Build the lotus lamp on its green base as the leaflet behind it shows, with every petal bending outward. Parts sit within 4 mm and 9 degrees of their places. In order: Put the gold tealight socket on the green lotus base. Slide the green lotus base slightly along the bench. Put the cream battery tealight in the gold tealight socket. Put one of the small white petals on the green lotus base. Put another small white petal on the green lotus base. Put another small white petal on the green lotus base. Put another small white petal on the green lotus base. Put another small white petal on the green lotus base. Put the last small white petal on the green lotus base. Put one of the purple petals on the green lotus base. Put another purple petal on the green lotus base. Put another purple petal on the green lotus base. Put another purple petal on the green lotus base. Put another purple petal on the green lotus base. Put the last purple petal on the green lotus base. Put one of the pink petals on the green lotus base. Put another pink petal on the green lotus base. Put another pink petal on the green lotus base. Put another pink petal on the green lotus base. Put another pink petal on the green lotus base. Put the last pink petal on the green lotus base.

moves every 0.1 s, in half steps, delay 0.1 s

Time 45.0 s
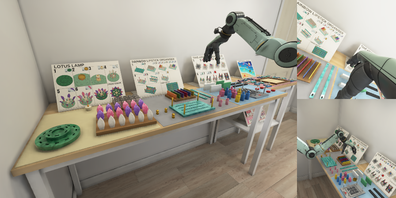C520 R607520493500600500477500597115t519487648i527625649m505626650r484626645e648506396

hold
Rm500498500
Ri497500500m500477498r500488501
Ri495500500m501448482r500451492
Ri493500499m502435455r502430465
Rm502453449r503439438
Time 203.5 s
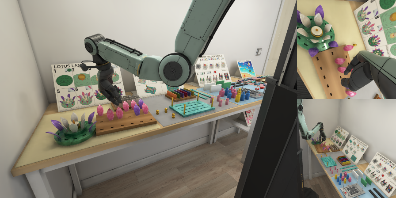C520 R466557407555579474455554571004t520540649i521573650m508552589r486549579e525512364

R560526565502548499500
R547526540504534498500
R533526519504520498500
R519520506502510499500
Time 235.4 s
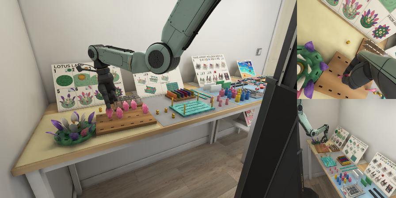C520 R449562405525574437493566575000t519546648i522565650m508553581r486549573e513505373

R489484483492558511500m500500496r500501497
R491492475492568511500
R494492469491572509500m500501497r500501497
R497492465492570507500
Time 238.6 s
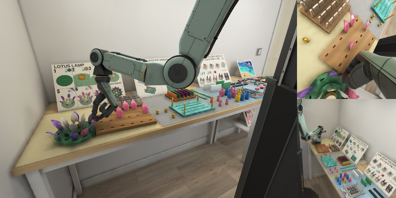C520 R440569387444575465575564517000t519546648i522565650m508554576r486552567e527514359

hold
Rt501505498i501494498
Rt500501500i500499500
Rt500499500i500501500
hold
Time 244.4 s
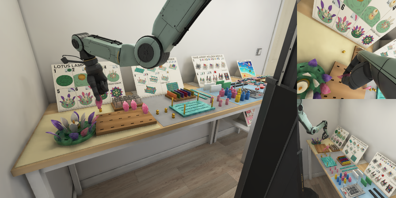C520 R432553407521583448506552585000t520545648i522564650m508552578r486551569e500496373

R436528474498528501500
R459542475499522498500m500502498r500501499
R478544480499512498500
R491536491
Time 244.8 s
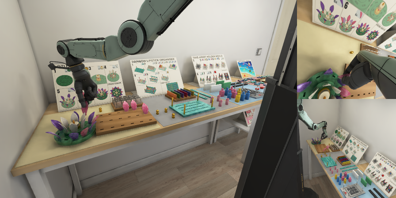C520 R421561401514581444521553582000t520545648i522564650m508554576r486552567e490487374

R498522496499502503500
hold
hold
hold
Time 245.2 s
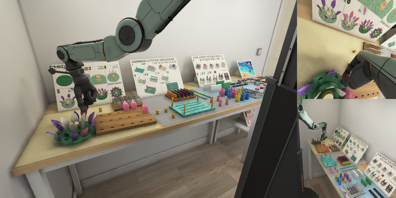C520 R421564401512581443521554582000t520545648i522564650m508555575r486552567e490487374

R499504498
R499506498
R498508496498498501500
R500508496496498502500
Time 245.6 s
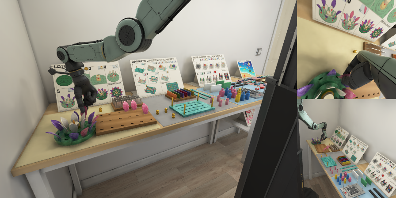C520 R421565400513581443520554581000t520545648i522564650m508555575r486552567e489487374

R500506496
R501508497498498501500
R499508498t502511497
R500510500498500501500
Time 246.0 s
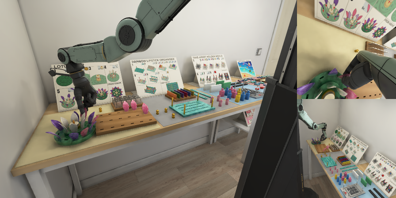C520 R421567400513580442519556581000t520545648i522564650m508555575r486552567e489487374

R500510500
R500510500
R499508498
R499508498
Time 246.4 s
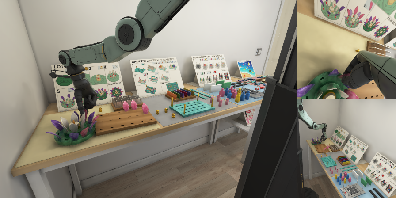C520 R421569399512580441519556580000t520545648i522564650m508555575r486552567e489486374

R500508500
hold
hold
Rt502509497i501491497
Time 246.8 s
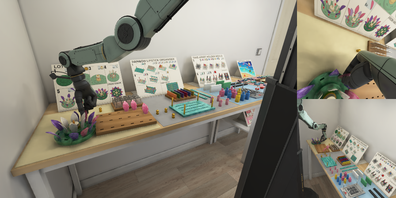C520 R421570400512580441519556580000t520545648i522565650m508555575r486552567e488486375

Rt501504499i501496499
Rt500499500i500501500
hold
Rt500499500i500501500
Ri500501500
Rt500498500i499502500
Rt501494500i499507500m500500502r500499502
Rt500494500m500500505r500498506
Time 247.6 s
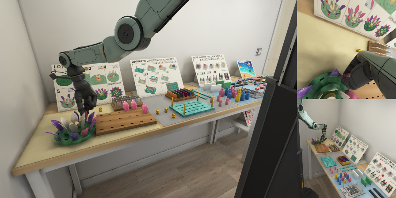C520 R421570399512580441519556580001t519541649i522568650m508555576r486551567e488486375

Rt500497500m500499506
R500498500t500501500m500498509r500499507
R498490505m500499505r500499506
R497480515m499501504r500499506
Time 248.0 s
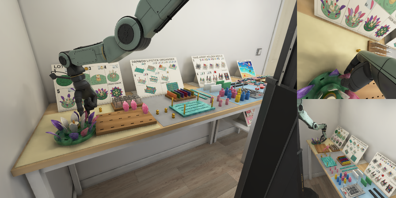C520 R420569400512580441519556580005t520539649i521573651m508553585r487549576e489486375

R497472524m500500503
R500470530502498499500m500500503
R515468544503492501500r500500501
R533468564505488502500m500500502
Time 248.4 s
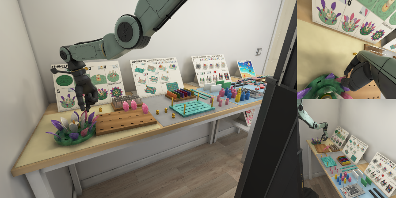C520 R421563407513581443517555582005t520540649i521573651m508553588r487549579e489485378

R556480574508482502500
R574492574511478503500
R586504567512476505500
R592508560510474506500
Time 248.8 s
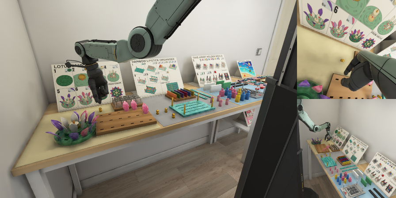C520 R437560424519585452502549587005t520540649i521573651m508553589r487549580e502496379

R598510547510476506500
R600512532509480504500
R587512514508484502500
R569510497505490502500
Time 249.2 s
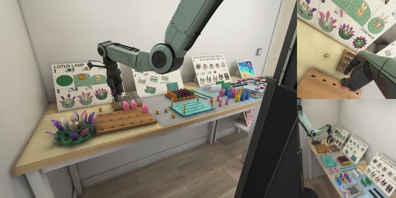C520 R458563432522589461486542589005t520540649i521573651m508553589r487549580e520507374

R546514489503494501500
R527520487
R514516492
hold
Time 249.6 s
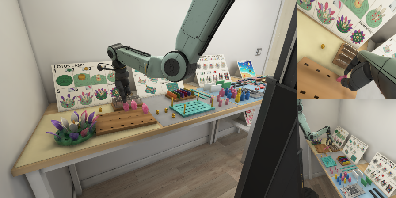C520 R465566430523590463483541590005t520540649i521573651m508553589r487549580e527511370

hold
hold
R503512494
R507522487
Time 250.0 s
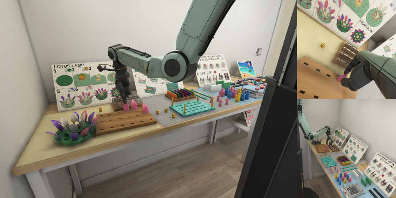C520 R465567429523590463483541590005t520540649i521573651m508553589r487549580e527512370

R508526486
R508524489t500502500i500497500
R503514494t500505500i501494500
R501504497i501493500
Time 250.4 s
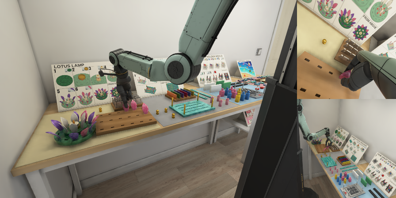C520 R467572427523590463483541590002t520541649i521571651m508553589r487549580e529513368

Rt500505500i501493500
Rt500505500i501494500
R500500500t500501499i501496499
Rt500504498i501494497m500499499r500500499
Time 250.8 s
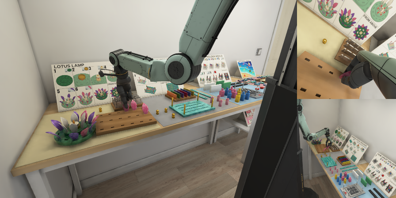C520 R467572427523590463483541590000t520544649i522565651m508553589r487549580e530513367

Rt501510496i501492496m500500496r500500496
R500498500t501514496i501493497
R500484500m500500496r500500496
R497470499i501489497m500500496r500500497
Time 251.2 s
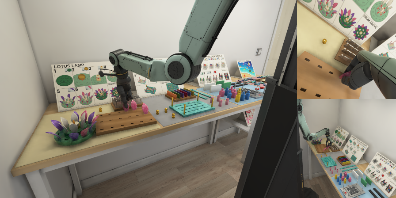C520 R467570427523590463483541590000t519546648i522565651m508553585r487549576e529513368

R485460494500496500500i502488496m500500496r500500497
R472454486500494500500m500500496r500501497
R441454475498488501500
R411460462498482501500m500500496r500501497
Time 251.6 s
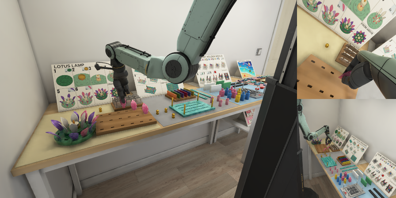C520 R460561424524590464478541589000t519546648i523565651m508553580r487549572e525511369

R397466453498480501500
R393472449498478501500t502510497m500500497r500501497
R391478446498478501500m500501498r500501497
R390484444499478503500
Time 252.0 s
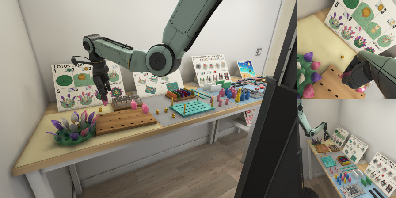C520 R436554413530590468464542583000t519546648i523565651m508553577r486551569e509504369

R391490441499476503500
R393498437499474503500
R401510435500474504500
R410522435502472504500
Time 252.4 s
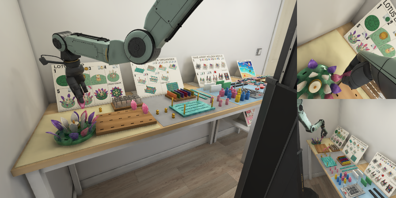C520 R412554399535590474448542574000t519546648i523565651m508554576r486551567e493493366

R432536446504474503500
R456546460504476503500
R477546478502484504500
R489538492502492504500
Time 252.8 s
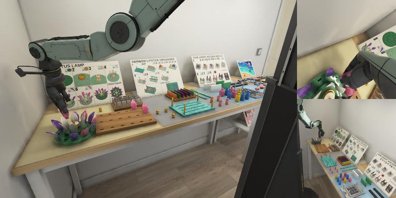C520 R401563390540590482436541565000t519546648i523565651m508554576r486551567e483485363

R497524499
R501508502
hold
Rt503511497i501489496r500501500
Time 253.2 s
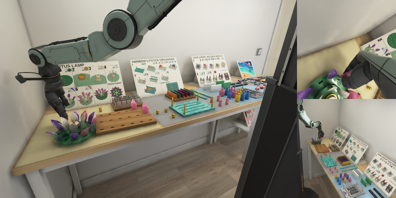C520 R401566390539591483435540564000t519546648i523565651m508554576r486551567e483484363

hold
R502502499
R504506498501502497500
R505508497500504496500
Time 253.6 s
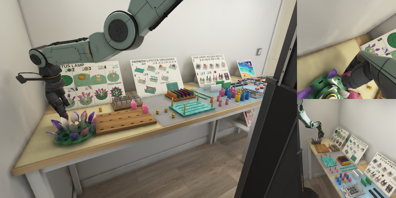C520 R402567390540590483435540565000t520546649i522565651m508554576r486552567e483484363

R504506498500504496500
R504506498500502496500
R505506497500502496500
R504508498
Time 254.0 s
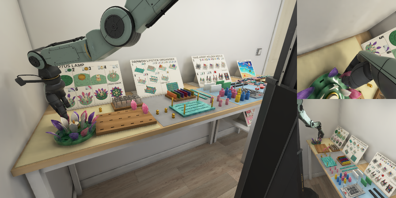C520 R403568389542589482438543566000t520546649i522565651m508554576r486552567e481482363

R500508500
R500510500
R500510500
R502512499
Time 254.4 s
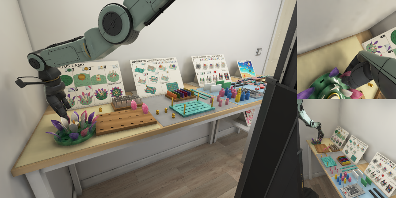C520 R403570389543589482439543566000t520546649i522565651m508554576r486552567e480480363

R500510500
hold
R500502500
hold
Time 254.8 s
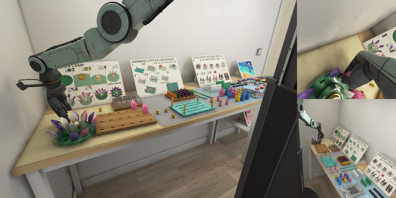C520 R403572389542589482438543566000t520546649i522565651m508554576r486552567e479479363

hold
Rt502508497i501491497
Rt501503499i501497499
Rt500499500i500501500
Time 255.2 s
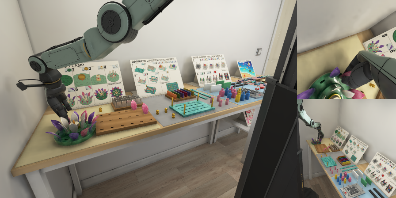C520 R403572389542589482438543566000t520545648i522565651m508554576r486552567e479479363

hold
Rt500499500i500501500
Rt500499500
Rt500497500i499502500
Rt501494500i499507499m500500502r500499503
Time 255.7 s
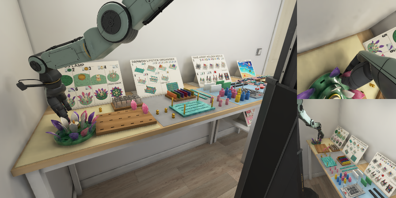C520 R403572389542589482438543566000t519543649i522567651m508554576r486552567e479479363

Rt500495500i499506499m500501505r500497507
Rt500498500m500499505r500497508
R500498500m500499508r500498508
R493490504m500499505
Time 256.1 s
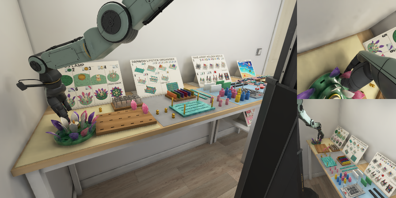C520 R403572389542589482438543566005t520539649i521573650m508553582r487548576e479480363

R485480510m500501504r500500504
R485474522501502497500m500500503
R494474531501504497500
R510470543500508500500
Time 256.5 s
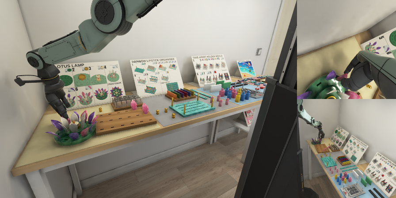C520 R400566394543588482440543567005t520539649i521573650m508553587r487548580e475472366

R527470554499512498500m500500502
R535468556499512498500
R546472550499512498500
R555478543499512498500
